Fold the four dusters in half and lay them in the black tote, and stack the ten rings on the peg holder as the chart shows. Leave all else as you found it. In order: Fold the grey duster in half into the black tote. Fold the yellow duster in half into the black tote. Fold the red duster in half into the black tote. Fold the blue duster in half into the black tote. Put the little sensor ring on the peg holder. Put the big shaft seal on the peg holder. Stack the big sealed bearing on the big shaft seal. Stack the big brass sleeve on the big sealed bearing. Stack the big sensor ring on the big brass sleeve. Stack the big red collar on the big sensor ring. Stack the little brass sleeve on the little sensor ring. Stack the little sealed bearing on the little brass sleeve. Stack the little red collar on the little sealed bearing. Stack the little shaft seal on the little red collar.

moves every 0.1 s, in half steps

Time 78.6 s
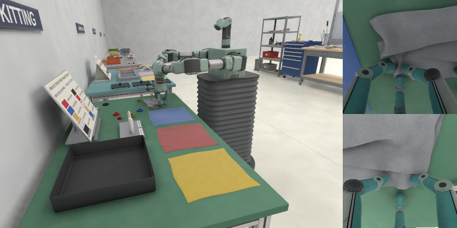C521 R469620635499600499528501596035t500471644i521513643m480511642e487548703 L474619600500600500431500573014t500513646i517491646m488493646e526549554

Rt500505500i496497501m502499501
Rt500501501i503501503m497502503
Rt500500501i504502503m497502503
Rt500500501i503502502m497502502
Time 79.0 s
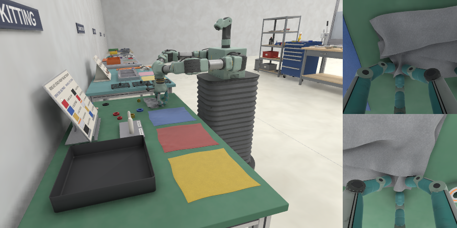C521 R469620635499600499528501596030t500473645i518510644m481511644e487548703 L474619600499600500431500573014t500513646i517491646m488493646e526549554

Rt500500501i503502502m497502502
Rt500499501i503502502
Ri504502502m497501501
R501504502t500496501i507504502m495503501
R500504503t500494501i510506502m492505501
Rt500493501i510506502m492505501
R500504503t500493502i511507503m492505502
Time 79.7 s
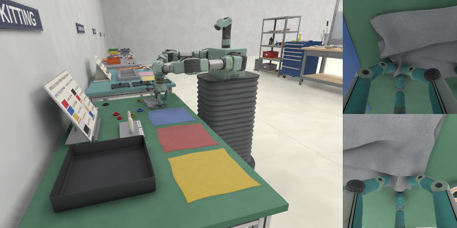C521 R468620635499600499528501596039t500471645i522513645m476514645e487548703 L474619600499600500431500573015t500513646i517491646m488493646e526549554

Rt500493502i511507503m492504502
Ri511507503m493504502
R501506502t500494502i511506503m493504502
Ri511506502
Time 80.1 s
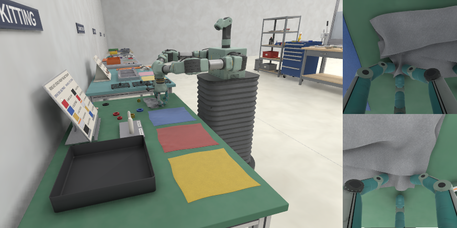C521 R468619635499600499528501596048t500467647i526516646m472517646e487548703 L474619600499600500431500573015t500513646i517491646m488493646e526549554

Rt500495501i511506502m494503502
Rt500495501i511506502m494503502
Rt500495501
Rt500503500i502501502m500500501 Lt500500499i498501500m501501500
R500506503t500505500i498498501m503498501 L500502500t500495498i492504497m507504497
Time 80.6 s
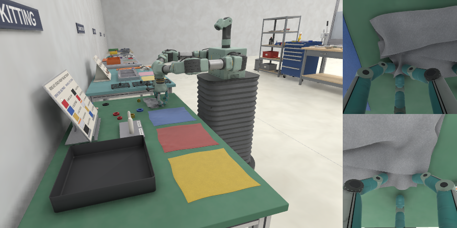C521 R468619635499600499528501596051t500466647i529518646m472517647e487548703 L474619600499600500431500573013t500513646i516491646m489493646e526549554

R498506501t500506500i497498501 Lt500490495i486508493m514508492
R498506501t500506500i497497501m504497500 L497504500t500486493i482510490m518510489
R497506500t500506500i496497500m506497500 L497506500m516510489
R497506500t500506500i496497500 L497506500
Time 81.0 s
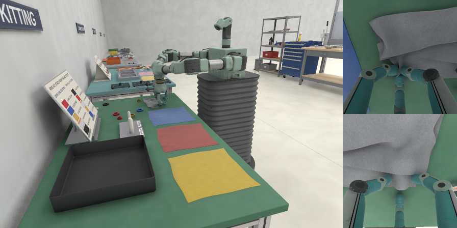C521 R468619635499600500528501596043t500474647i527517647m473515647e487547702 L474620600499600500431500572003t500509644i509494643m492495644e526549554

R496506498t500506500i495497500m506497500 L496506498t500488494
R496506498t500506500i496496500m506497500
R496506498t500506500i495496500m507496499 L496506498
R496506498t500506500i495495500m508496499 L496506498
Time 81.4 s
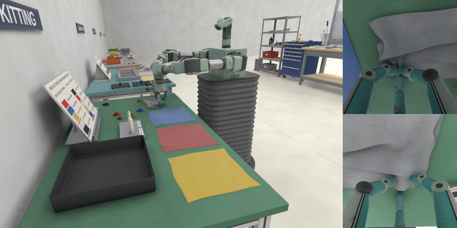C521 R467619635500600500529500596034t500482647i524516647m475514648e487547702 L473620600500600500431500573003t500509645i509494643m492495644e525549555

Rt500506499i495495499
Rt500506499i500497499m506497499 L497504497
Rt500506500m505497500
Ri501497500m505497500
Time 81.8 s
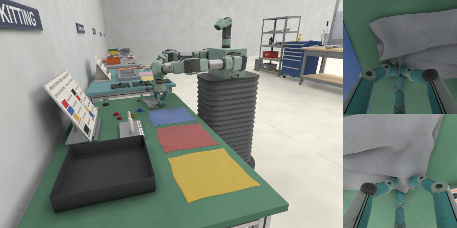C521 R467619635499600499528501596023t500488647i522515646m483510647e487548702 L473620600500600500431500573003t500509645i509494643m492495644e525549555

Rt500505500i502498500m505497500
Rt500506499m505496499 L499504498
R504506502t500501499m505496499
Rm505497499
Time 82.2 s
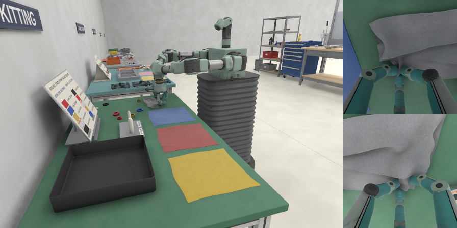C521 R466619635499600499528501596017t500490647i523514646m488506647e487548702 L473620600500600500431500573003t500509645i508494643m492495644e525549555

Rm504498500
Rm504498500
Rt500499500i501500501m504498500
Rm505498500
Rm505497500
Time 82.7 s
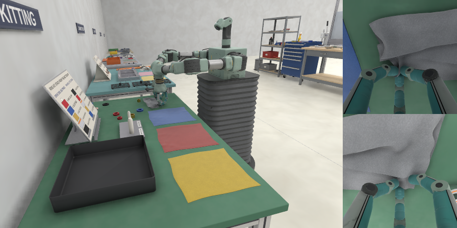C521 R467619635499600499528501596015t500489646i524513646m492504647e487548702 L473620600500600500431500573003t500509645i508494643m492495644e525549555

Rm505497499
Rm506497499 Lm516510489
Rm506497499
Rt500502499i496499499m505497497 L499502498
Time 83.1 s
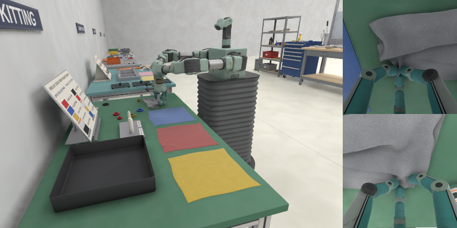C521 R467619635499600499528501596015t500488647i525513647m494503648e487548702 L473620600500600500431500573003t500509645i508494643m492495644e525549555

R498504501t500509496i488494496m512493492 L499500498
R500500503t500515492i481490491m519489485 L502498499
R503496503t500516491i482490490m520488484 L503496500
R505494503i488493493m516489487 L506494500t500488493
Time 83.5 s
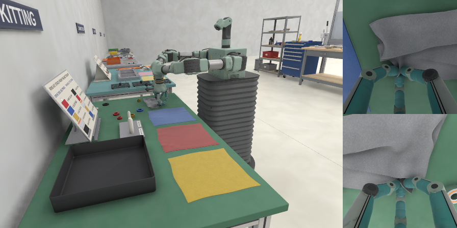C521 R467619635500600499528501596001t500493645i514508643m501502644e487548702 L473619600500600500431500573003t500509645i508494643m492495644e525549555

R507492502 L506492500
R507492502 L506492500i488508492
hold
hold
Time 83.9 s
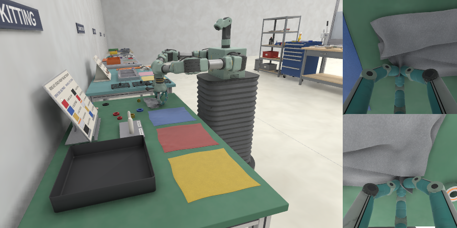C521 R468619635499600499528501596002t500492645i514508643m502503644e487547703 L473619600500600500431500573002t500509645i508495643m493496644e526548554

hold
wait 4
R503496500 L503496500
R503492500 L503492500
R500488500 L504488502
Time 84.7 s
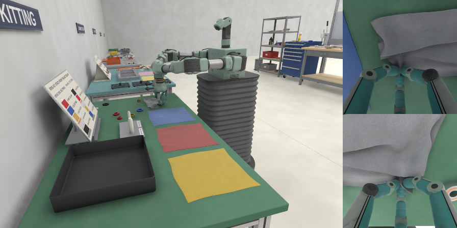C521 R468618635499600499528501596002t500492645i514508643m502503644e487547703 L473618600500600500431500573002t500509645i508495643m493496644e526548554

R500486500 L504486502
R498482501 L506482500
R498480501 L504478499
R498474501 L503474500
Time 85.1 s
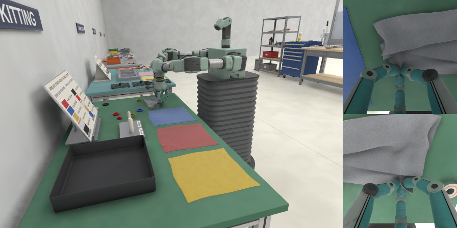C521 R467616635499600499528501596002t500492645i514508643m502503644e487545703 L474616600499600500431500573002t500509645i508495642m493496644e526546554

R497472500 L501472502
R496466501501498502500 L500468500
R496464501 L499462498500498503500
R494458500500500503500 L497458497
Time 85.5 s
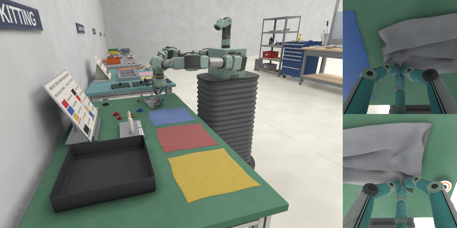C521 R466610635499600500527501596002t500492645i514508643m502503644e488541702 L473610600499600500431499572001t500509645i508495642m493496644e527543554

R494456500498500504500 L496456498498500504500
R494454500500500506500 L494454500498500504500
R493452501500500506500 L494452500498500504500
R494452500 L495452497500500506500
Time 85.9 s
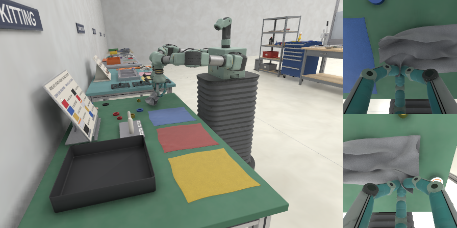C521 R464602635496600499528502596002t500493645i514508643m502503644e489536702 L472602600497600499431498572001t500509645i508495642m493496644e527537554

R494452500498500504500 L495452497
R494454500498500504500 L495454497498500504500
R493454501500500506500 L495452497498500504500
R494452502500500506500 L496452498498500504500
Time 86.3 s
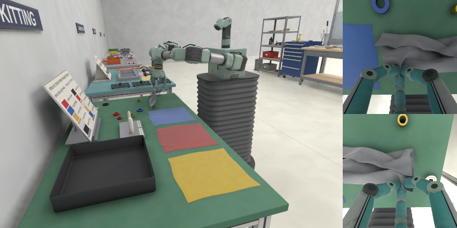C521 R463594635493600498528503596002t500493645i514508642m502503644e490531703 L470594599494600498431497572001t500509645i508495642m493496644e528532554

R497450503500500506500 L497450497500500506500
R501448502498500504500 L500448497498500507500
R501446502498500507500 L502446499498500507500
R503444503498500507500 L503442500498500507500
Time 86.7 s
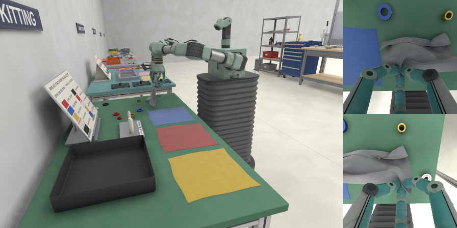C521 R462585635490599497527505596002t500492645i514508642m502503644e491525703 L470585599490599498431494572001t500509645i508495642m493496644e530526555

R503440503498500507500 L506442500498500507500
R504440502498500507500 L506440500498500507500
R504440502499500508500 L506442500498500507500
R505440503499500508500 L506440500497500508500
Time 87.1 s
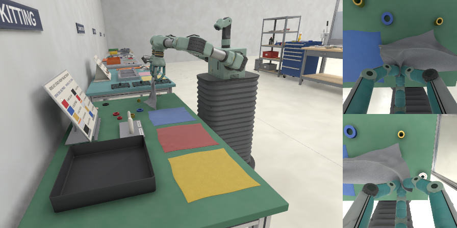C521 R462574635485599496527508596002t500492645i514507642m502503644e494518704 L470574599485599497431492572001t500509645i508495642m493497644e532520555

R505440503498500507500 L506440500497500508500
R505440503498500507500 L506440500498500507500
R505442503498500507500 L506440500498500507500
R506442500498500507500 L506442500498500507500
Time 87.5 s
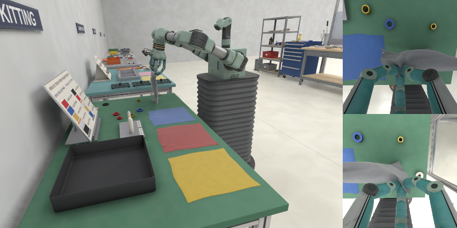C521 R462563635481598495527510596002t500493645i514507642m502503644e497512705 L470563598480598495432490572001t500509645i508495642m493497644e535514556

R506442500498500507500 L506442500498500507500
R504446502498500507500 L504446502498500507500
R504454502498500507500 L504454502
R503466503 L504466502498500504500
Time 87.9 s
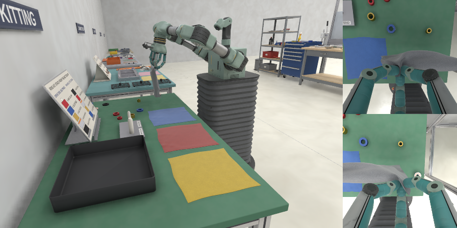C521 R463554635476597494526512596002t500493645i514507642m502503644e500507705 L471553598476597494432488573001t500509645i508495642m493497644e538508557

R503476503500500503500 L503476500
R501486502 L503484500500500503500
R503492500
hold
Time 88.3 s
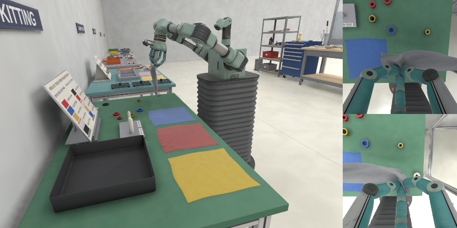C521 R462551635475597494526513596002t500493645i514507642m502503644e501505705 L471550599475597494433487573001t500509645i508495642m493497644e539506557

hold
L503498500
hold
hold
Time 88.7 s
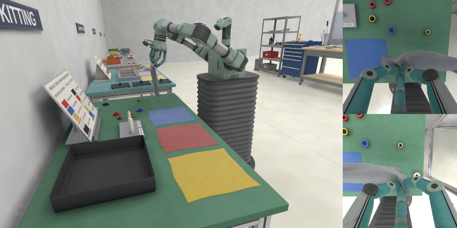C521 R463551635475597494526513596002t500493645i514507643m502503644e501505705 L471550598475597494433487573001t500509645i508495642m493497644e539506557

hold
hold
hold
hold
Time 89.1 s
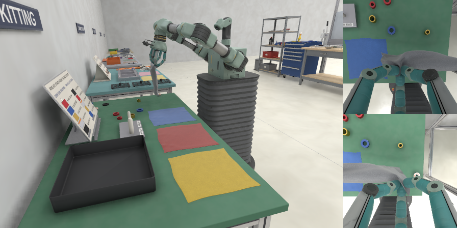C521 R463551635475597494526513596002t500493645i514507643m502503644e501505705 L471551598475597494433487573001t500509645i508495642m493497644e539506557

hold
hold
hold
hold
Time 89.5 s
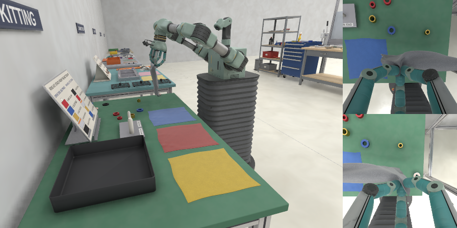C521 R463551635475597494526513596002t500493645i514507643m502503644e501505705 L471551598475597494433487573001t500509645i508495642m493497644e539506557

hold
hold
hold
hold
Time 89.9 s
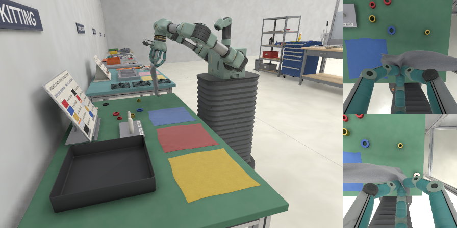C521 R463551635475597494526513596002t500493645i515507643m502503644e501505705 L471551598475597494433487573001t500509645i508495642m493497644e539506557

hold
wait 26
B500503500
B501507500
B502513500
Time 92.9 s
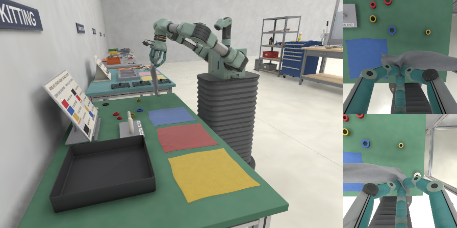C521 R463551634475597494526513596002t500493645i515507643m502503644e501505703 L471550597475597494433487573001t500509645i508495642m493497644e539506556

B503519500
B504525499
B505530499
B506535499
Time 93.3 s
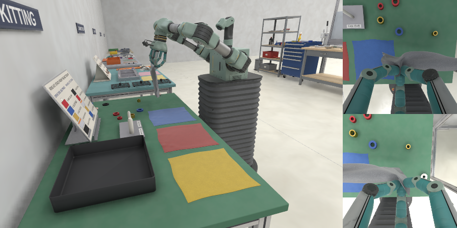C521 R464551622475597494526513596002t500493645i515507643m502503644e502505693 L472551585475597494433487573001t500509645i508495642m493497644e540506546

B507540499
B508545499
B508549499
B508553499
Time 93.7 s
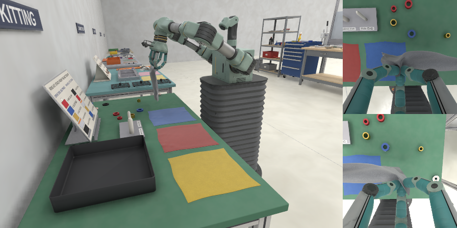C521 R465551603475597494526513596002t500493645i515507643m502503644e504505675 L473551566475597494433487573001t500509645i508495643m493497644e541506527

B509557499
B510561499
B511564499
B511566499
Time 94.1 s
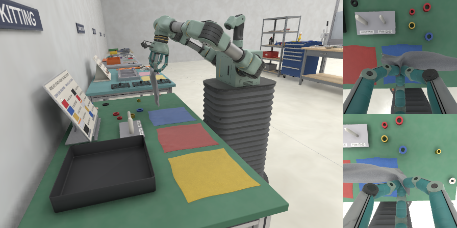C521 R468551577475597494527513596002t500493645i515507643m502503644e506505649 L475550540475597494433487573001t500509645i509495643m493497644e543506501

B511568499
B511570498
B512571498
B512572499
